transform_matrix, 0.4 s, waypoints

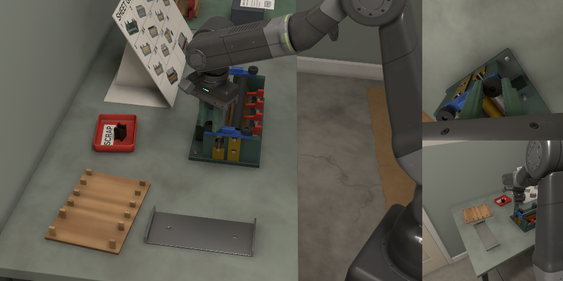R 587 53 113, 0 0 -100, 100 -1 0, 25. Base. Camera 2 912 901, 44 -64 -63, -80 -59 5
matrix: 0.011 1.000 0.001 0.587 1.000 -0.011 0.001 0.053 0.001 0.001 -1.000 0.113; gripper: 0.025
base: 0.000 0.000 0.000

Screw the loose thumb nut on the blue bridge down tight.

matrix: 0.841 0.541 -0.002 0.587 0.541 -0.841 -0.003 0.053 -0.003 0.001 -1.000 0.112; gripper: 0.015
